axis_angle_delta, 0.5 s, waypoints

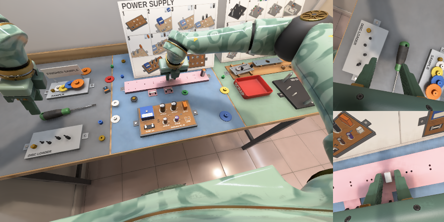R 609 -133 34, 34 0 -94, -1 -100 0, 24. L 478 331 135, -5 36 -93, 99 14 1, 46. Base. Head -12 58. Camera 165 -15 464, 52 -11 -85, -21 -98 0

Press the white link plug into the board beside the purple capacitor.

right position: 0.0 0.0 -0.5; rotation: -0.05 -0.92 0.39 0.1; gripper: 0.0
left position: -0.1 0.0 0.0; rotation: -0.23 -0.92 -0.30 0.1
base: 0.0 0.0 0.0
